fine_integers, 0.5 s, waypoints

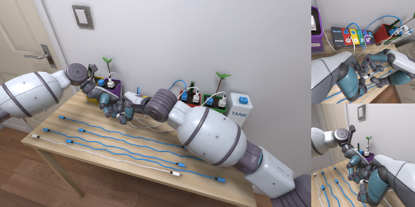R 732 227 127, -15 56 -82, 87 46 15, 13, tips 24 35 133, 26 82 135, 9 55 93. L 724 240 109, -65 -62 -43, -71 31 63, 0, tips 23 -44 132, 27 -70 136, 9 -55 79. Base. Camera 334 -27 578, 74 18 -65, 25 -97 2
73197,22684,12660,-13135,-22981,-5972,1322,2429,3454,13337,2601,8154,13514,899,5478,9296,72443,24032,10912,14041,-14487,-74,0,2342,-4373,13249,2714,-6959,13579,868,-5493,7895,0,0,0

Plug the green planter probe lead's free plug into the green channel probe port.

73158,23392,11614,-14172,-23047,-7137,573,2429,3954,13337,2601,7654,13514,899,5492,9325,72438,24034,10930,14039,-14491,-68,0,2704,-5908,12449,3013,-5477,12656,868,-5495,7884,-3,-2,-2
